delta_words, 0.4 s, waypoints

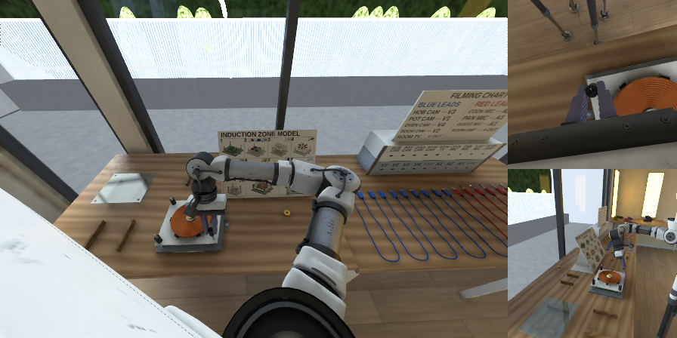R -139 517 268, 2 94 -35, -100 1 -4, 17. Base. Camera 629, 0 68 73, 100 0 0

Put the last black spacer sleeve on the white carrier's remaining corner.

R down 8 close 17 B500500500
